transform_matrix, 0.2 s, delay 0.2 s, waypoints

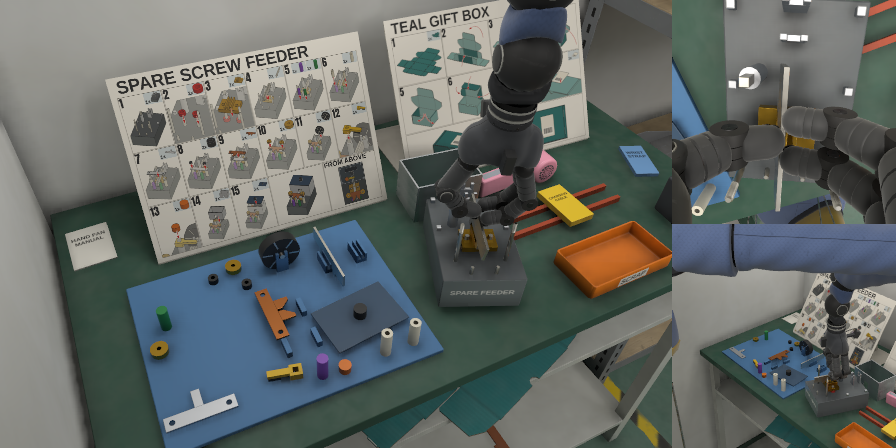R 595 -422 122, 6 0 -100, -68 -73 -4, 0, tips 0 -11 159, 15 8 161, -15 8 161. Base. Camera 268 198 734, 52 -51 -69, -69 -72 0
matrix: 0.731 -0.680 0.057 0.595 -0.681 -0.732 0.000 -0.422 0.042 -0.039 -0.998 0.122; gripper: 0.000; thumb: 0.000 -0.011 0.159; index: 0.015 0.008 0.161; middle: -0.015 0.008 0.161
base: 0.000 0.000 0.000

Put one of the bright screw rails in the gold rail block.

matrix: 0.731 -0.680 0.058 0.595 -0.682 -0.732 0.010 -0.422 0.036 -0.047 -0.998 0.118; gripper: 0.001; thumb: 0.000 -0.003 0.153; index: 0.015 0.002 0.157; middle: -0.015 0.002 0.158
